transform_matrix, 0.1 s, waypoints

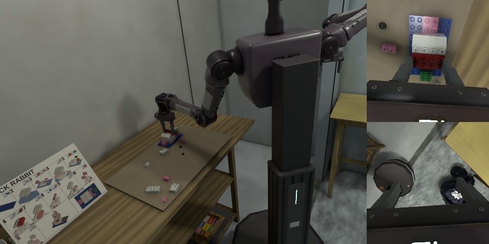R 368 -492 299, 0 0 -100, 0 -100 0, 110. L 481 485 91, 0 0 -100, 65 76 0, 57. Base. Camera -956 487 864, 89 -6 -46, -15 -98 -15
right matrix: 1.000 -0.002 -0.001 0.368 -0.002 -1.000 0.003 -0.492 -0.001 -0.003 -1.000 0.299; gripper: 0.110
left matrix: -0.764 0.645 0.001 0.481 0.645 0.764 0.003 0.485 0.001 0.003 -1.000 0.091; gripper: 0.057
base: 0.000 0.000 0.000

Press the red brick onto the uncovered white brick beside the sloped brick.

right matrix: 1.000 -0.002 -0.001 0.368 -0.002 -1.000 0.001 -0.492 -0.001 -0.001 -1.000 0.299
left matrix: -0.762 0.647 0.000 0.481 0.647 0.762 -0.001 0.485 -0.001 0.000 -1.000 0.077; gripper: 0.046
